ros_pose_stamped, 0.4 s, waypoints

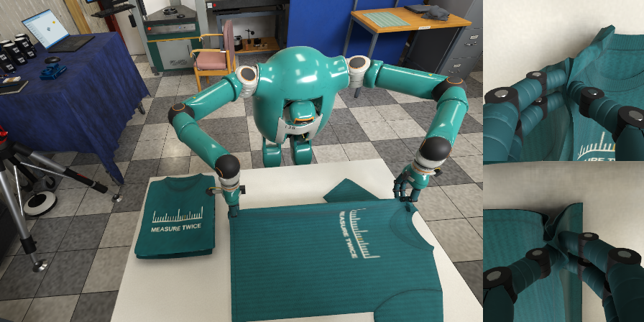R 522 -324 90, -1 0 -100, -100 0 1, 0, tips 0 -9 145, 12 3 146, -12 3 146. L 525 287 89, -1 0 -100, 100 -1 -1, 0, tips 0 12 146, 12 -5 147, -12 -4 147. Base. Camera 1003 -290 829, -70 1 -71, 7 100 -6
right_pose: {position: {x: 0.5220, y: -0.3238, z: 0.0902}, orientation: {x: 0.707, y: -0.707, z: -0.004, w: 0.002}}
right_gripper: {position: 0.0000}
right_thumb: {thumb_x: 0.0000, thumb_y: -0.0093, thumb_z: 0.1453}
right_index: {index_x: 0.0115, index_y: 0.0029, index_z: 0.1459}
right_middle: {middle_x: -0.0115, middle_y: 0.0026, middle_z: 0.1462}
left_pose: {position: {x: 0.5247, y: 0.2872, z: 0.0894}, orientation: {x: -0.712, y: -0.702, z: 0.002, w: 0.002}}
left_gripper: {position: 0.0001}
left_thumb: {thumb_x: 0.0000, thumb_y: 0.0122, thumb_z: 0.1458}
left_index: {index_x: 0.0115, index_y: -0.0054, index_z: 0.1472}
left_middle: {middle_x: -0.0115, middle_y: -0.0045, middle_z: 0.1467}
base: {forward: 0.0000, left: 0.0000, turn_left: 0.000}

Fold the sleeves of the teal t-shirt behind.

right_pose: {position: {x: 0.5220, y: -0.3238, z: 0.0882}, orientation: {x: 0.707, y: -0.707, z: -0.004, w: 0.002}}
right_gripper: {position: 0.0003}
right_thumb: {thumb_x: 0.0000, thumb_y: 0.0213, thumb_z: 0.1258}
right_index: {index_x: 0.0115, index_y: -0.0194, index_z: 0.1325}
right_middle: {middle_x: -0.0115, middle_y: -0.0202, middle_z: 0.1325}
left_pose: {position: {x: 0.5247, y: 0.2881, z: 0.0885}, orientation: {x: -0.712, y: -0.702, z: 0.002, w: 0.003}}
left_gripper: {position: 0.0000}
left_thumb: {thumb_x: 0.0000, thumb_y: -0.0198, thumb_z: 0.1263}
left_index: {index_x: 0.0115, index_y: 0.0207, index_z: 0.1326}
left_middle: {middle_x: -0.0115, middle_y: 0.0191, middle_z: 0.1327}
base: {forward: -0.0001, left: 0.0002, turn_left: 0.000}
